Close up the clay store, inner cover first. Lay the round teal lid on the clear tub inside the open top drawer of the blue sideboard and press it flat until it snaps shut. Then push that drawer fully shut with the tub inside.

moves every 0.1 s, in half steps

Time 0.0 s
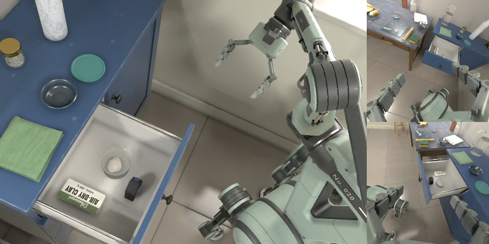C561 R563700393450568446430504571116e585628347 L582684265428565525494458591116e659701195

hold
R494502502
R486508506500502500500
R468516516502504498500
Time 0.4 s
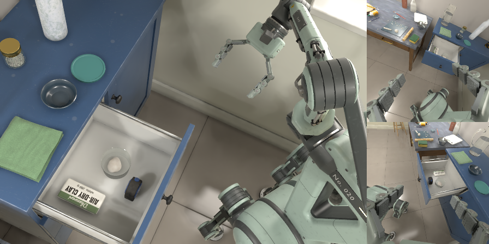C561 R561702394450568447430504572116e584628347 L582684265428565525494458591116e659701195

R450526524502506498500
R434534531504508498500
R422538539504510498500
R414540541504510498500
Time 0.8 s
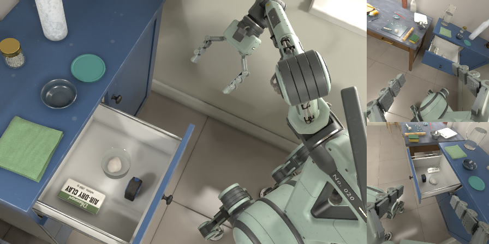C561 R545709401449571451434504575116e574632352 L582684265428565525494458591116e659701195

R412544541504510500500
R414544541506512500500
R414542543506512498500
R412542543506512498500
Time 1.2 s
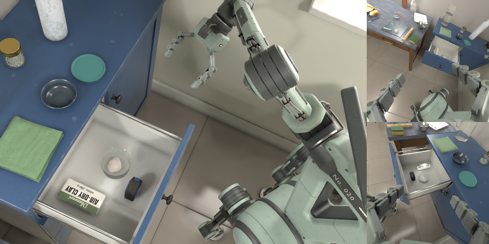C561 R529718409447573457439503579116e562638358 L582684265428565525494458591116e659701195

R412542541504512500500
R414542541504510500500
R414542543506510498500
R418538539506512498500
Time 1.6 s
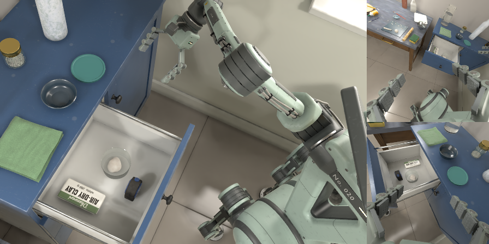C561 R507728419446576463446502584116e552646364 L582684265428565525494458591116e659701195

R428534533504510500500
R446526527504508502500
R466516518
R482506508502504500500
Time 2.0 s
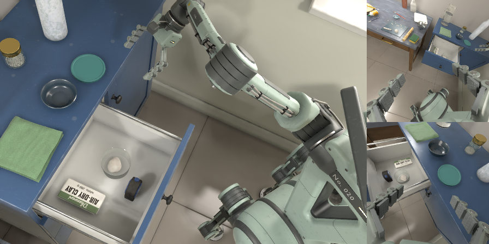C561 R497733424444576467450500586116e547652367 L582684265428565525494458591116e659701195

hold
R498500500
hold
hold
R494502500
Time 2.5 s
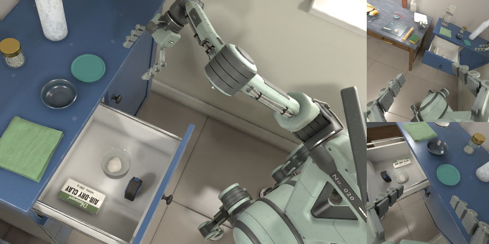C561 R497733424444577468451500587116e546652367 L582684265428565525494458591116e659701195

R482504502500504500500
R464508504500510498500
R448512505502516498500
R428516507502520498500
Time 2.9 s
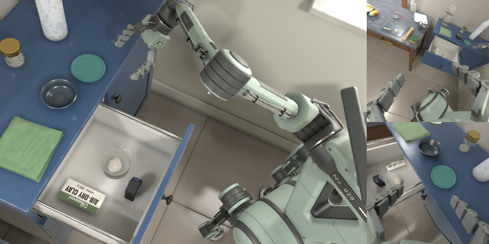C561 R487735425443578473458500591116e544655366 L582684265428565525494458591116e659701195

R412520509502524496500
R404526509502528496500
R404530507502528498500
R420536505502522498500
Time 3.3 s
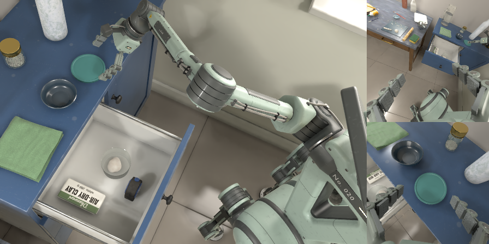C561 R467741426441580485476501597116e539664363 L582684265428565525494458591116e659701195

R442542503502514500500
R464538500
R482528500
R492516500500502500500
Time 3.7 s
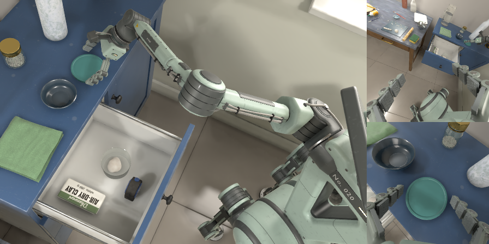C561 R460749427441580488481500598116e535671364 L582684265428565525494458591116e659701195

hold
hold
R502498500500500502484
hold
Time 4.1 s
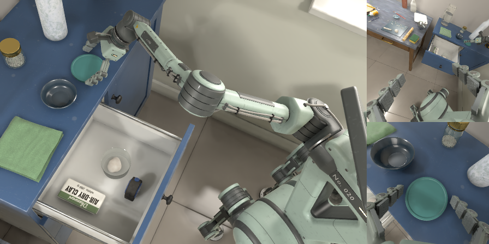C561 R460749427440579489481500598116e535672364 L582684265428565525494458591116e659701195

R500500500
hold
hold
hold
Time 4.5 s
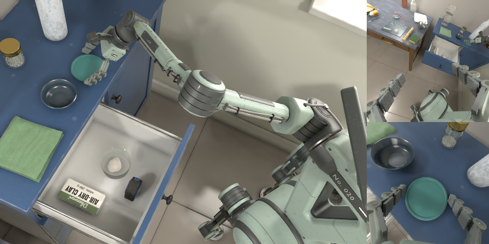C561 R460749427440579489481500598107e535671364 L582684265428565525494458591116e659701195

hold
hold
R500502500500500498492
R502494500
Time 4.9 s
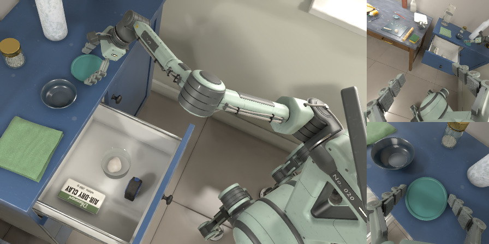C561 R460749427441580489481500598106e535671364 L582684265428565525494458591116e659701195

R506486498
R516468488
R528454474e522462470
R536454454502500498500e530458450
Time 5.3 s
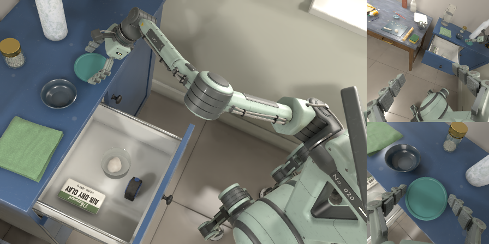C561 R465741423441580489482500598106e538667360 L582684265428565525494458591116e659701195

R543466432502500494500
R545482414
R545494408500498494500
R543502408500498494500
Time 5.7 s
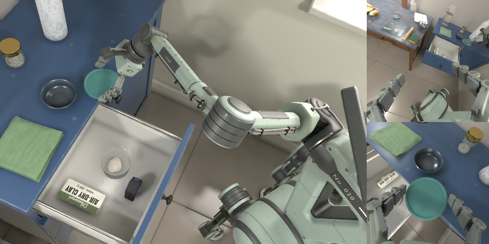C561 R474738404443582490481499598106e547661342 L582684265428565525494459591116e659701195

R543506406500500492500
R541516406500500492500
R539526408500498494500e549506428
R531544414500498494500e541514438
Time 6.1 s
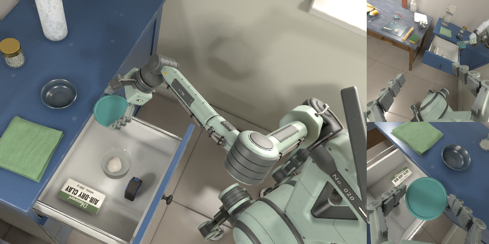C561 R482741386446584490481499598106e557661324 L582684265428565525494459591116e659701195

R523560424500500494500
R515578438500500494500
R508590452
R500596464500500496500e486550484
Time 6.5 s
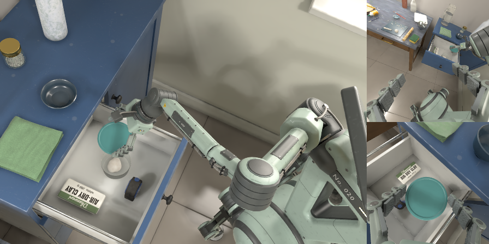C561 R486760371450586491481500598106e561670314 L582684265428565525494458591116e659701195

R496598474500500496500e480552490
R492592480e476554496
R492582484500500498500e478550498
R494564488e484538500
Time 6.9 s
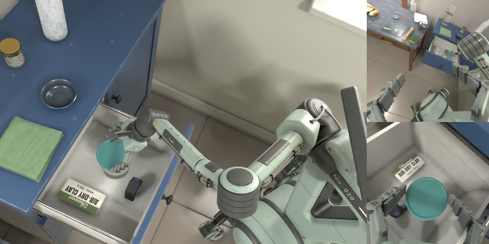C561 R484779367452587491482500598106e556682312 L582684265428565525494458591116e659701195

R496542492e492528498
R498522496
R500508498
hold
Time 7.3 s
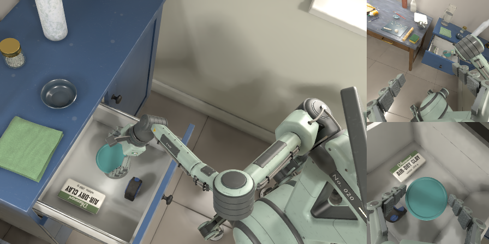C561 R484784366452587491481500598106e555686312 L582684265428565525494458591116e659701195

hold
R500500500
R502510500
R504522502
R502526502
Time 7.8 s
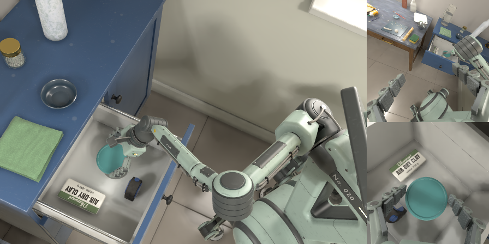C561 R484786366452587491481500598106e554688312 L582684265428565525494458591116e659701195

R502522500
R502514500
R504510500
R506506502
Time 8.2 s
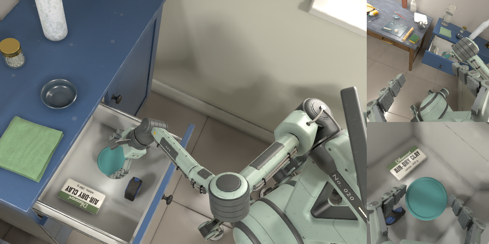C561 R485790366452587491481500598106e554690312 L582684265428565525494458591116e659701195

R510504502500500504500
R512504502498500508500
R510506502498500512500e502510496
R508506502498500514500
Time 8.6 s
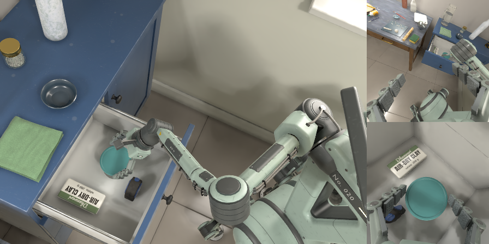C561 R487790367448585490481500598106e554692311 L582684265428565525494458591116e659701195

R506506500498500512500
R504508500498500508500
R500506500498500506500
hold
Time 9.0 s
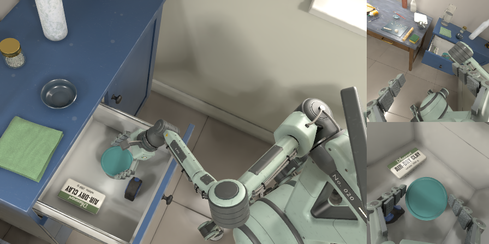C561 R488792367441580489482500598106e555696310 L582684265428565525494458591116e659701195

R500504500
hold
hold
R500500500
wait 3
R500502500500500500510
R500500500500500500508
hold
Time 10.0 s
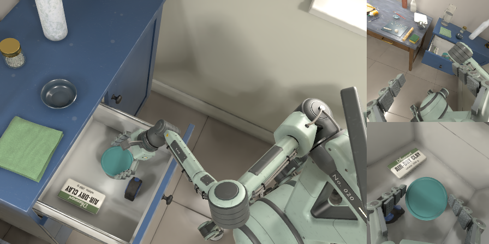C561 R488792367441580489481500598107e555696310 L582684265428565525494458591116e659701195

hold
hold
hold
R500492500500500500460
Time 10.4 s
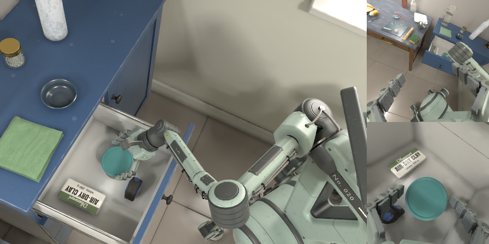C561 R488792367441580489481500598113e555696310 L582684265428565525494458591116e659701195

R500468502500500500460
R502454502500500500460
R504460500500500500460e510468498
R504474500500500500460e508476498
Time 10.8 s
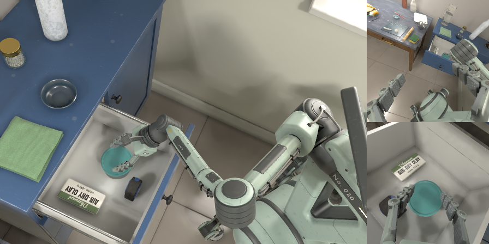C561 R488783367441580489482500598064e557690309 L582684265428565525494458591116e659701195

R504484500500500500460e506484498
R504490500500498500460
R502494500500498500460
R502498500500500500473
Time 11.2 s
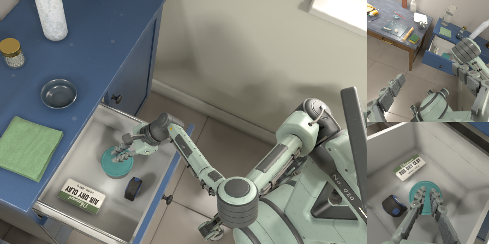C561 R489781367441580488481500598006e557688309 L582684265428565525494458591116e659701195

R502502500
R500504500
R500506500
R500508500
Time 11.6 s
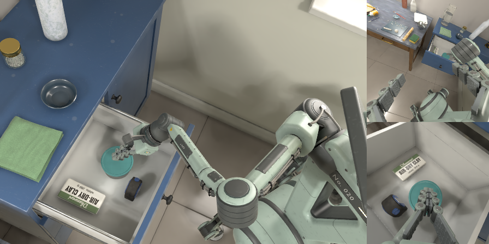C561 R489782367441580489481500598000e557689309 L582684265428565525494458591116e659701195

R500508500
R500508500
R500510500
R500512500
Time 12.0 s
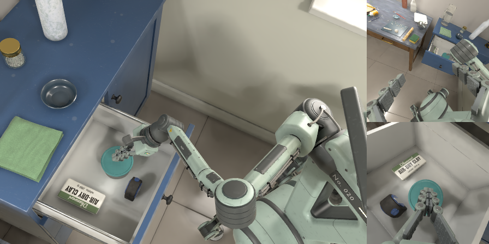C561 R489784367441580488481500598000e557690309 L582684265428565525494458591116e659701195

R500514500
R500516500
R500518500
R500520500
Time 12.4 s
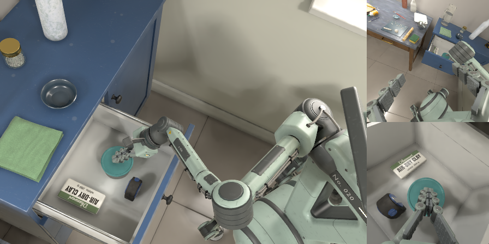C561 R489788367441580488481500598000e556693309 L582684265428565525494458591116e659701195

R500524500e494510502
R500530500
R500540500
R500546500
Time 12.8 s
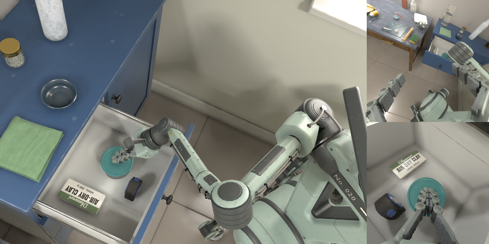C561 R489789367439578488481500598000e555695309 L583683265428565525494458591116e659701195

hold
hold
R500534498
R500518498
